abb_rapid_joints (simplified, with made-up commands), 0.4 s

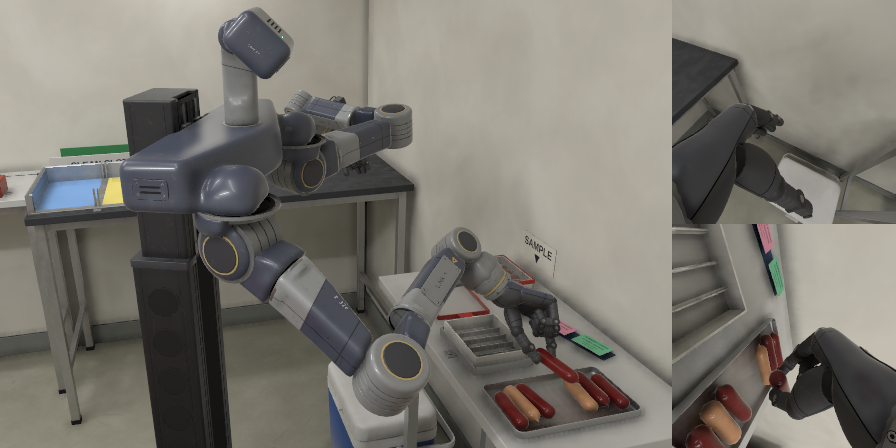R joints 19 61 -76 93 12 -87 13, 577 -79 82, 36 -56 -75, 82 57 -4, 9, tips 15 29 124, 15 62 126, 7 44 65, -10 40 58, -21 40 52. L joints 53 100 86 92 -61 -111 -57, 165 625 201, 45 -30 -84, -37 -92 13, 96, tips 15 12 123, 21 -106 124, 4 -106 125, -13 -107 122, -28 -104 102. Torso joints 521. Base. Camera 361 -1078 694, -14 92 -36, 99 14 -1
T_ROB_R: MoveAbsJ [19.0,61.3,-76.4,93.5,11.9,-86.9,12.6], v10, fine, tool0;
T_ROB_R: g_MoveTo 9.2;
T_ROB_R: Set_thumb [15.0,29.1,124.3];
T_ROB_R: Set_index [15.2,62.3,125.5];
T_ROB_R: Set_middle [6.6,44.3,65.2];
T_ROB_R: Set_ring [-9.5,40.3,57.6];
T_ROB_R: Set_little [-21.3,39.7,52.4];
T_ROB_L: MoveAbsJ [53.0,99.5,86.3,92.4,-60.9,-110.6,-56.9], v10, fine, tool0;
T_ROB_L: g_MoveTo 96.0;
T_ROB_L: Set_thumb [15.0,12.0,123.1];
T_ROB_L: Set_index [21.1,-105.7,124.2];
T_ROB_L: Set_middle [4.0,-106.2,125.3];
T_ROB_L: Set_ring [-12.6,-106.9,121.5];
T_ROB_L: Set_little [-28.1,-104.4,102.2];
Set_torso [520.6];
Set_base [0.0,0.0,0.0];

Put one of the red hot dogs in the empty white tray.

T_ROB_R: MoveAbsJ [26.3,61.2,-77.1,99.8,23.7,-77.6,-0.4], v80, fine, tool0;
T_ROB_R: g_MoveTo 0.0;
T_ROB_R: Set_thumb [15.9,42.7,120.6];
T_ROB_R: Set_index [17.1,50.0,121.3];
T_ROB_R: Set_middle [6.6,44.8,62.8];
T_ROB_R: Set_ring [-10.5,41.5,56.4];
T_ROB_R: Set_little [-21.3,40.7,51.4];
Set_base [0.1,0.0,0.0];
